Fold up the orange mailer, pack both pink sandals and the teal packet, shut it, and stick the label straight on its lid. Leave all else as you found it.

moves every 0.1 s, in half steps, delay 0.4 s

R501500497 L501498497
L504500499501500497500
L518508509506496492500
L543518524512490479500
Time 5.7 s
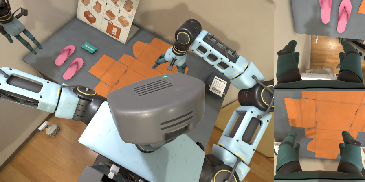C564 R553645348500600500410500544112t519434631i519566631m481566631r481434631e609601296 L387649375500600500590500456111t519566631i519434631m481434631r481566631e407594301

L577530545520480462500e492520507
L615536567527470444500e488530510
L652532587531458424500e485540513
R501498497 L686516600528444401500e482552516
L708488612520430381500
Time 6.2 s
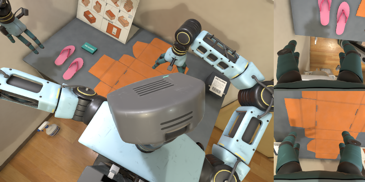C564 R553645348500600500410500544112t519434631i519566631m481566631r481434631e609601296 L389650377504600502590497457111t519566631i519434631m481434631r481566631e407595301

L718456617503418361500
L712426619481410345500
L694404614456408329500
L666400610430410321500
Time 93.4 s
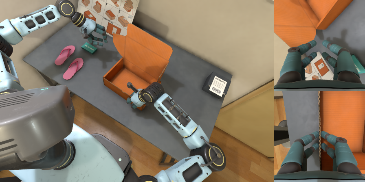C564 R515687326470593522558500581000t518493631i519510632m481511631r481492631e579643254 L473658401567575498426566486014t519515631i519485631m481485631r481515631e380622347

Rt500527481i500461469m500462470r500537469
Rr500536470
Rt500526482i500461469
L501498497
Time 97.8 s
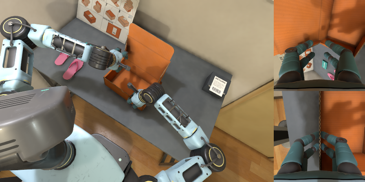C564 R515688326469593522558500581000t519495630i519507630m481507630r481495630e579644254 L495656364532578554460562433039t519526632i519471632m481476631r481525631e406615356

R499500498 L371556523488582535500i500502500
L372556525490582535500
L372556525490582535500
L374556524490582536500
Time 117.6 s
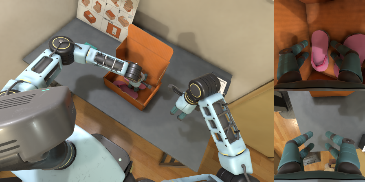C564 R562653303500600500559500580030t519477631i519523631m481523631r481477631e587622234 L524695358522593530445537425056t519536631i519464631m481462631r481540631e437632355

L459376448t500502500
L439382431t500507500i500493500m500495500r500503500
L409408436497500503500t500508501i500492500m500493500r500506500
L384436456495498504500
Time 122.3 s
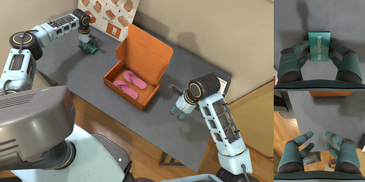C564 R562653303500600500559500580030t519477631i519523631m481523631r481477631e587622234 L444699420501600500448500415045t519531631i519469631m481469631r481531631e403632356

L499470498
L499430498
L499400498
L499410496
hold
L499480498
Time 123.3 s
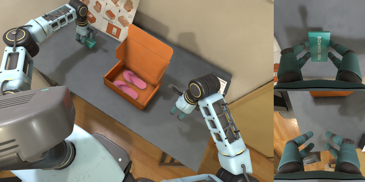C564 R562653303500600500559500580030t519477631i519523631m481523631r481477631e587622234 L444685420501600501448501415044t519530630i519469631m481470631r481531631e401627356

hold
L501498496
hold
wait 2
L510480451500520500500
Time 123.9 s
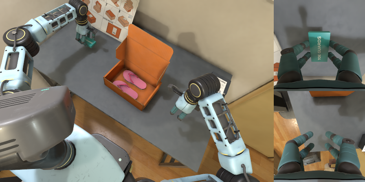C564 R562653303500600500559500580030t519477631i519523631m481523631r481477631e587622234 L444684420501600500448500415044t519530630i519469631m481470631r481531631e401627356

L519464406500538500500e438484483
L528450366500554500500e421480474
L527446351500560500500e429480472
L530446346498564501500
L535448349498564501500
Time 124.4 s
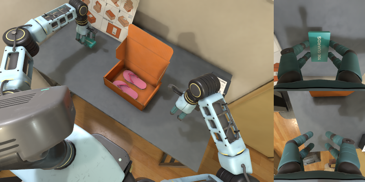C564 R562653303500600500559500580030t519477631i519523631m481523631r481477631e587622234 L445684419500600500446500416044t519530630i519469631m481470631r481531631e400627356

L549452355496566501500
L566458362498568501500
L590470376498568501500
L610480389498568501500e575486531
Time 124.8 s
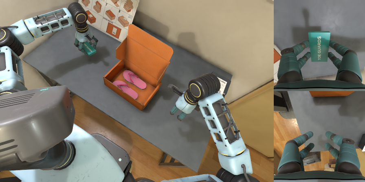C564 R562653302500600500559500580030t519477631i519523631m481523631r481477631e587622234 L449676397501600501423501436044t519530630i519469631m481470631r481531631e387623351

L624490401498566501500
L633496409498564501500
L637498414498564501500
L639498415497564499500
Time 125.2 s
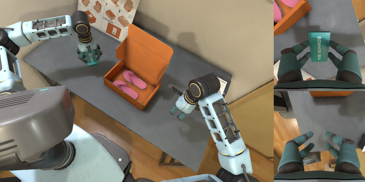C564 R562653303500600500559500580030t519477631i519523631m481523631r481477631e587622234 L459669375500600501405501469044t519530630i519469631m481470631r481531631e387622351

L639498415499564498500
L639498415499564498500e646494497
L639500415499564498500e646494484
L635506423499560498500e644494472
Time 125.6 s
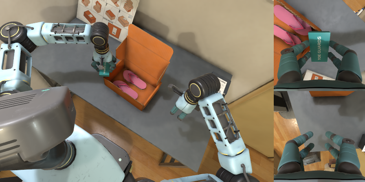C564 R562653303500600500559500580030t519477631i519523631m481523631r481477631e587623234 L480668361500600500400500504044t519530630i519469631m481470631r481531631e404620357

L620532455501548497500
L598560491501532497500
L568590517501518497500
L544604528
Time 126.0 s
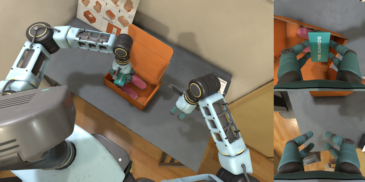C564 R562653303500600500559500580030t519477631i519523631m481523631r481477631e587622234 L502668348499600500408499539044t519530630i519469631m481470631r481531631e427620357

L522604523
L511592515
L504570507
L501548504t500495499i500509498m500509498r500491498
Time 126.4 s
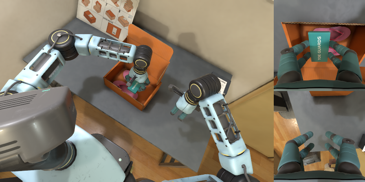C564 R562653302500600500559500580030t519477631i519523631m481523631r481477631e587622234 L520675343499600500418499558044t519530630i519469631m481470631r481531631e444622353

L499526503t500498500i500503500m500503500r500497500
L498514501t500501500i500499500m500499500r500501500
L498504501t500503500i500497500m500497500r500503500
Lt500505500i500495500m500495500r500505500
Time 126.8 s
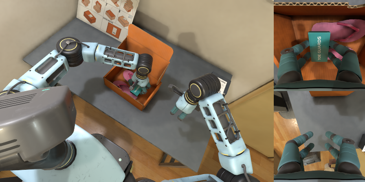C564 R562653303500600500559500580030t519477631i519523631m481523631r481477631e587622234 L523691346500600500419500559044t519530630i519469631m481470631r481531631e447630351

Lt500506500i500494500m500494500r500506500
Li500496500
Lr500502500
Lm500499500r500501500
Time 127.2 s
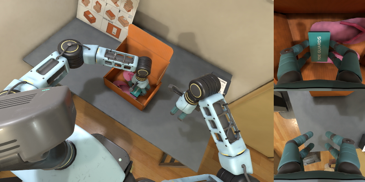C564 R562653302500600500559500580030t519477631i519523631m481523631r481477631e587622234 L523694347500600500419500559048t519532630i519467631m481468631r481532631e447632351

hold
Lt500500501
R496498499 L496498501
hold
hold
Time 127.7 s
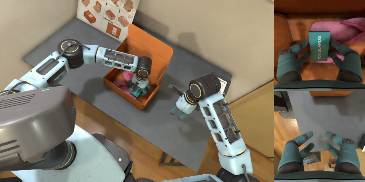C564 R562653302500600500559500580030t519477631i519523631m481523631r481477631e587622234 L523694347500600500419500559059t519538631i519463631m481462631r481538631e447632351

R496498499
L496500499
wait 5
L497496499
L497484499e498486501
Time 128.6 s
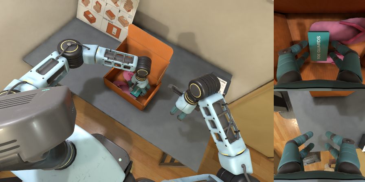C564 R562653303500600500559500580030t519477631i519523631m481523631r481477631e587622234 L523695347500600500419500559059t519538631i519463631m481462631r481538631e447632351

L495464497
L491424490
R490502503503500501500 L483388480
R455518516511498507500 L472366469499496498500
R412538533521498512500 L463362461500490492500e462438514
R376556547528496516500e495534531 L464368480502472479500e441442518
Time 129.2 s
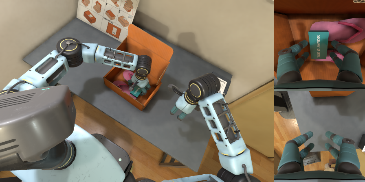C564 R562653303500600500559500580030t519477631i519523631m481523631r481477631e587622234 L523691347500600500419500559059t519538631i519463631m481462631r481538631e446630351

R362562553531496520500e495536537 L471374503504452465500e431454519
R356562555534496521500 L481378527505436455500e420462518
R358564554534496521500 L487384540507430448500
R363568553532496522500 L491388547506428446500
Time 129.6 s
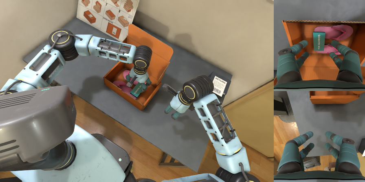C564 R554657306496600507559497581030t519477631i519523631m481523631r481477631e587623235 L519671342503600501417502556059t519538631i519463631m481462631r481538631e443622353

R374574552529498520500 L491390547508428445500
R401586547521498514500 L494390548508426445500
R433592541t500505500i500496500m500495500r500506500 L493390546508426445500
R462582533 L495392545508426445500
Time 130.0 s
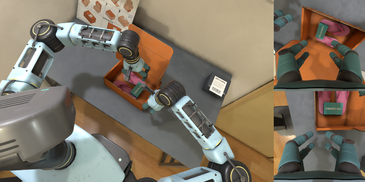C564 R532667315486596523558489581031t519477631i519523631m481523631r481477631e585629242 L517652346526596509406523527059t519538631i519462631m481462631r481538631e431615356

R479562521t500505500i500496500m500495500r500506500 L497392545508428445500e477466493
R489538512503500501500t500505500i500496500m500495500r500506500 L497392545508428445500e489464491
R495520504t500505500i500496500m500495500r500506500 L500392546508428445500e501462489
R498508501t500505500i500496500m500495500r500506500 L506396553507432448500e517464488
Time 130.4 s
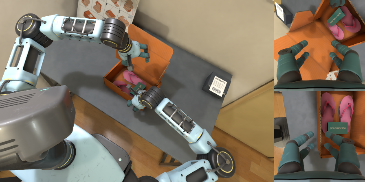C564 R517681323479592533558485580027t519479631i519522631m481521631r481480631e582638250 L516634355546584529414550490059t519538631i519462631m481462631r481538631e421611357

Rt500505500i500496500m500495500r500506500 L517404562507440454500
Rt500505500i500496500m500495500r500506500 L534424571505458467500
Rt500505500i500496500m500495500r500506500 L544444574505476482500
Rt500505500i500496500m500495500r500505500 L537470558
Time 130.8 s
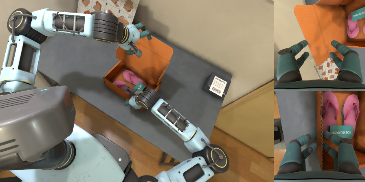C564 R515687326478592534558484580016t519485631i519517631m481515631r481487631e580642253 L516616363552567553443573463059t519538631i519462631m481462631r481538631e418605355

Rt500505500i500496500m500495500r500501499 L521486533503496497500
Ri500496500m500500499
Rt500501499i500499499m500497498r500505498
Rt500504497i500494497m500492496r500510496
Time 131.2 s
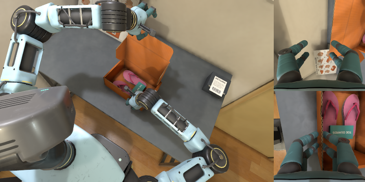C564 R515687326478592534558484580005t519492631i519513631m481510631r481492632e580642253 L521604375549557566466582454059t519538631i519462631m481462631r481538631e424601354

Rt500507496i500490495m500487495r500514494
Rt500508496i500487494m500485493r500515493
Rm500486494 L499500496
R499498498i500488495
L501500496
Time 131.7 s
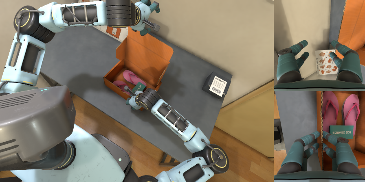C564 R515687326478592534558484580000t519495630i519511631m481509631r481493631e580642252 L523603378549556567468583455059t519538631i519462631m481462631r481538631e426601353

Rt500507497
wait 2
R499498498
hold
R499502498t500511494i500482491m500480489r500520489 L510510514
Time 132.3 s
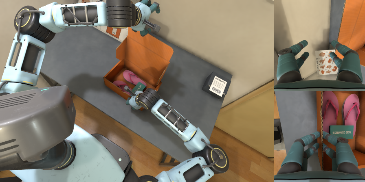C564 R515687326478592534558484580000t519495630i519510630m481508631r481494631e580642252 L524603378549556567467583455059t519538631i519462631m481462631r481538631e427601353

R499506498t500513493i500478488m500476486r500524486 L531532545
R499510498 L530548543
Ri500478488m500476486 L505552509501500502500e496520508
L472542463505500496500e465512509
L450524434514500490500e449510510
L447520430531498478500e440516510
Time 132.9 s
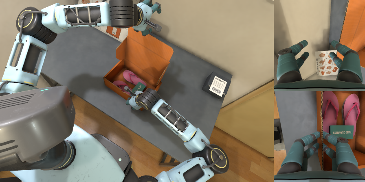C564 R515688325478591534558484580000t519496630i519510630m481508631r481494631e580642252 L526606381549556567467583455059t519538631i519462631m481462631r481538631e428601353

L452520439552498465500t500507500r500508500
L459524450562500456500t500510500r500510501
L466534458562500456500t500512500r500512501
L474548468548502464500t500514500r500514501
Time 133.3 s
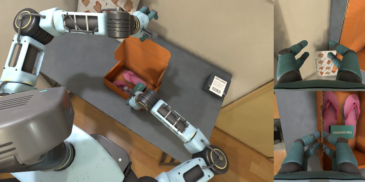C564 R515688325478591534558484580000t519496630i519509630m481508631r481495631e580642252 L522610376551551569470586458053t519531631i519462631m481462631r481531630e425604355

L483564478531502478500t500516500r500516501
L490574486512502492500t499515500r500515500e499534504
L493580492497500503500
L500580500480500517500
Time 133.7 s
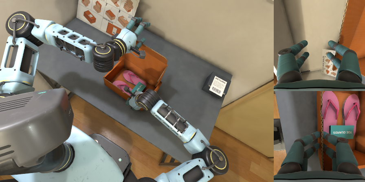C564 R515688325478591535558484580000t519496630i519509630m481508631r481495631e580642252 L516611367558515580491599487051t519530630i519462631m481462631r481530630e416608356

L508572512459500531500t500495501i500508500m500508500r500493500
L516556524438498549500t500485499i500518497m500518497r500479498
L521536533415498564500t500479497i500526494m500526494r500470495e532464494
L525524534401500572500t500486498i500517496m500517496r500478496
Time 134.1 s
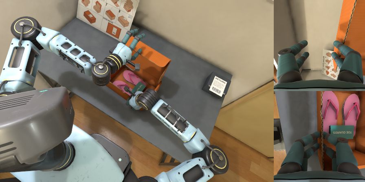C564 R515688325478591534558484580000t519496630i519509630m481508631r481494631e580642252 L514623365559507581496600494065t518544631i519462631m481462631r481544631e415615357

L524520530389500576500t500507502i500487502m500487502r500508501
L524522522391502575500t500518503i500478504m500478504r500519503
L519530515396502570500t500522503
L514534506408502562500t501505502i500501501m500501501r500499501
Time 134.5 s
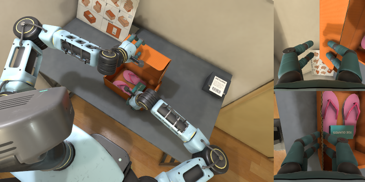C564 R515688325478591534558484580000t519496630i519509630m481508631r481494631e580642252 L516633370549549572471587461027t518525629i519481628m481481628r481522629e418614357

L499536490434502545500t501496501
L486534475460500527500t500489500r500491500
L475530466481500514500t500491499r500494500
L469526461r500495500
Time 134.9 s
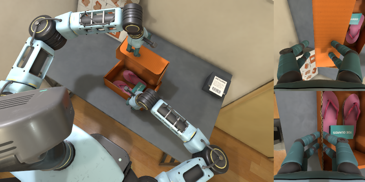C564 R515688325478591534558484580000t519496630i519509630m481508631r481494631e580642252 L519637373518595527445532423058t518539631i519465631m481465631r481535631e434609354

L467526462t500497499i500504499m500505499r500495500e460514519
L470526465t500494499i500510498m500510498r500492499
L478520475t500495499
L488514487r500493498
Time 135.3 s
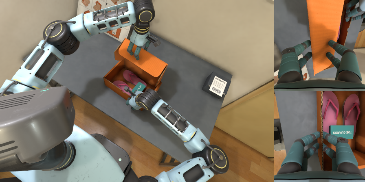C564 R515688325478591534558484580000t519496630i519509630m481508631r481494631e580642252 L517642368502600502441503419041t519529632i519472631m481472631r481526631e445610350

Li500505499m500505499
Rt500512494i500477487r500523487 Lt500499500i500502500m500503500r500495499
Lt500501500i500501500m500501500r500497499
Lt500502500i500499500m500499500r500499500
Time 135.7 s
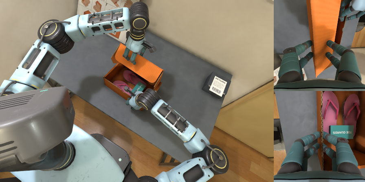C564 R515688325478591534558484580000t519496630i519509630m481508631r481494631e580642252 L513645363502600502441503419033t519525631i519476630m481477631r481525631e440612353

R500506500 L492514494i500499500
R500502500t500511495i500478488r500522488 L485522484i500499500m500499500r500499500
R500500500t500505498i500489495m500488495r500511495 L478530475t500501500i500499500
Rt500500499i500501500m500501500r500499500 L476534470502498499500m500499500r500500501
R500500500t500498500i500503500m500503500r500498500 L480528475i500501500m500501500r500499500
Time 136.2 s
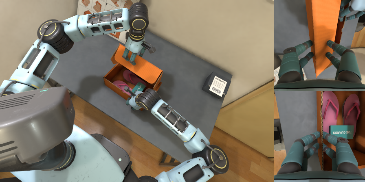C564 R515688325478591534558484580000t519496630i519509630m481508631r481494631e580642252 L513645363502600502441503419034t519526631i519476630m481476631r481526631e439612353

Rt500496500i500504500m500504500r500496500 L485520486t500498499i500504499m500504499r500495499
Rt500487500i500512500m500511499r500487499 L492512494t500495499i500508498m500508498r500491498
Rt500486501m500510500r500486500
R500488494t500490501i500505501r500491500 Li500507499m500507499
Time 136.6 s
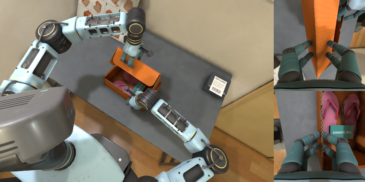C564 R515688325478592534558484580000t519495630i519510630m481508631r481493631e580642252 L510648359502600502441503419037t519528631i519474630m481474631r481527631e436614355

R505470488e510480491
R513442475m500501500
R526414463499500498500 Lt500499500i500503500m500503500r500494499
R546402446498500492500 Lt500500501i500501500m500502500r500496499
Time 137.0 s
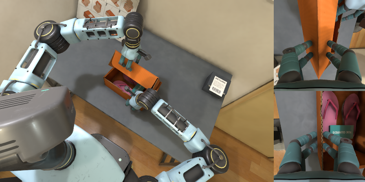C564 R515688326478592534558484580020t519484630i519520631m481517631r481483631e580642252 L509650358502600502441503419034t519526630i519475630m481476630r481527631e434615355

R574408429495502485500 Lt500501500m500501500r500497499
R598426417492502475500 Lt500501500i500500501m500501500r500498500
R617442412491504469500 Li500499500m500499500r500498500
R630458426496504466500
